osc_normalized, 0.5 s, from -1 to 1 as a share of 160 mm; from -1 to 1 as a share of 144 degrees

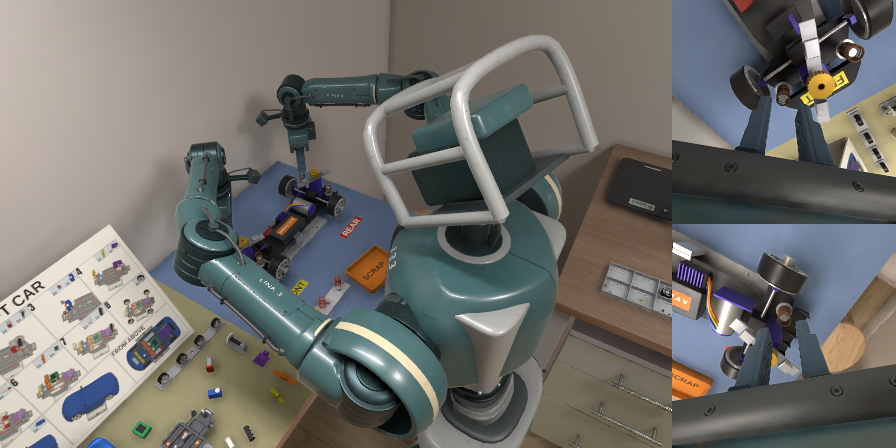R 601 -261 145, -1 0 -100, 70 -71 0, 25. L 580 26 140, -1 -1 -100, -72 69 0, 25. Base. Camera -125 494 938, 45 -55 -70, -80 -60 -4

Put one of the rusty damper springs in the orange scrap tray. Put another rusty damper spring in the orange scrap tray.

[0.005, 0.003, -0.078, 0.000, 0.002, -0.028, 0.53, 0.008, -0.002, -0.057, 0.001, 0.000, -0.039, 0.54, 0.000, 0.000, 0.000]
